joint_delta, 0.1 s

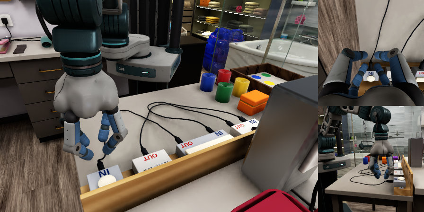R joints 6 -27 36 82 0 62 -67, 650 143 78, 0 0 -100, 4 100 0, 33, tips 0 -26 158, 26 0 157, 0 26 158, -26 0 158. Torso joints 576. Base. Camera 908 334 360, -83 -20 -53, -26 96 5

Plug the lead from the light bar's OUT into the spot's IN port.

R501500489501500511499501t500500500i500500500m500500500r500500500 B500500500
